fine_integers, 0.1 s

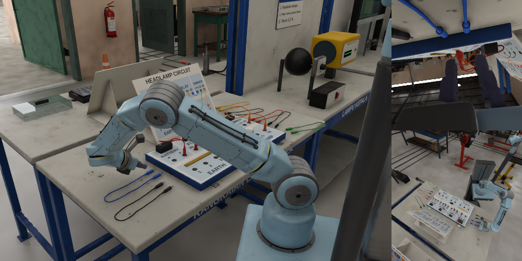R 568 -136 33, -36 -72 -60, 89 -45 -1, 23. Base. Camera 112 801 666, 24 -87 -43, -96 -27 0
56804,-13648,3328,20843,12971,-10573,2263,0,0,0

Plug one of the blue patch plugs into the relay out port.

56874,-13524,1327,20841,12962,-10574,2264,3,-15,0
